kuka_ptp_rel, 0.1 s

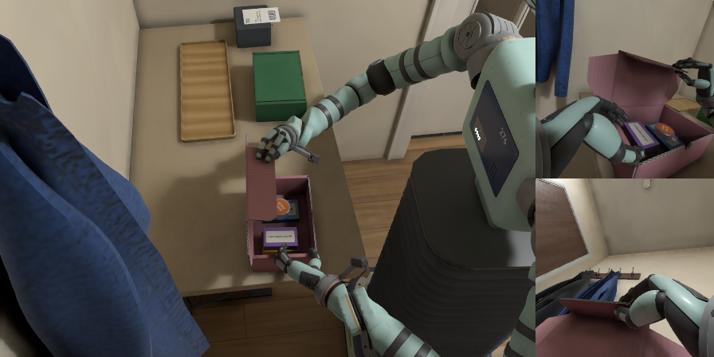R joints 31 34 -40 84 4 54 20, 510 -61 1052, 48 88 0, 2 -1 100, 0, tips 16 37 102, 18 47 106, 0 51 108. L joints 18 49 -35 112 66 -24 57, 445 100 939, 2 -87 -50, -99 5 -12, 45, tips 13 -10 104, 18 -69 106, 3 -68 105. Torso joints 299. Base. Camera 514 599 1881, -1 -59 -80, -100 2 -1

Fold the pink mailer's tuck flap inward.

R: PTP_REL {A1 0.47, A2 -0.55, A3 -0.12, A4 -1.74, A5 -1.73, A6 2.73, A7 -1.65}
R: SET_index({index_x -0.1, index_y 1.5, index_z 0.9})
L: GRIP(49.2)
